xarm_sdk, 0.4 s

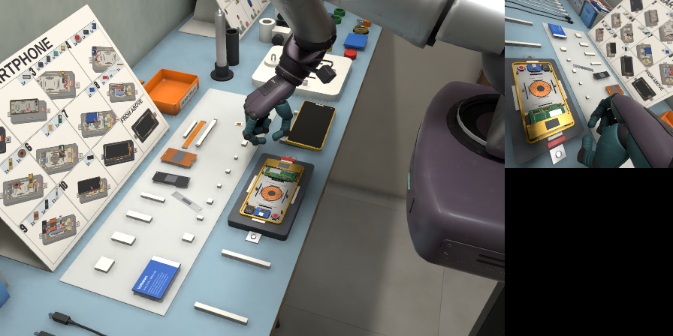R 423 -204 36, -11 7 -99, 76 64 -4, 5, tips 18 32 105, 18 60 107, 6 43 73, -10 40 65, -21 39 59. Camera 189 556 674, 25 -71 -66, -94 -34 1
arm.set_servo_cartesian([423.4, -203.7, 36.4, -177.5, -7.1, 129.7])
arm.set_gripper_position(45)
arm.move_thumb(17.8, 31.6, 105.5)
arm.move_index(18.3, 59.8, 106.9)
arm.move_middle(6.4, 43.4, 73.2)
arm.move_ring(-10.0, 40.0, 65.5)
arm.move_little(-21.2, 39.3, 59.0)

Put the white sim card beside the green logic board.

arm.set_servo_cartesian([455.8, -235.1, 36.8, -178.6, -6.9, 88.6])
arm.set_gripper_position(41)
arm.move_thumb(17.9, 32.9, 105.7)
arm.move_index(18.3, 61.6, 107.9)
arm.move_middle(5.8, 43.6, 73.2)
arm.move_ring(-10.2, 40.5, 65.9)
arm.move_little(-21.2, 39.3, 59.8)
